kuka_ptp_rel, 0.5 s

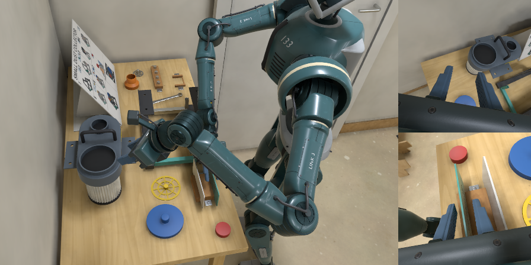R joints 75 -6 -131 83 -61 9 -49, 273 184 68, -23 65 -72, 95 33 -1, 28. L joints 16 69 7 114 -107 75 7, 492 398 398, 68 -18 -72, -26 -97 0, 40. Torso joints 492. Base. Camera 298 965 1084, 3 -70 -72, -99 -11 6

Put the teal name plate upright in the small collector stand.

R: PTP_REL {A1 -0.10, A2 0.01, A3 0.07, A4 -0.09, A5 -0.02, A6 0.10, A7 -0.11}
R: GRIP(0.1)
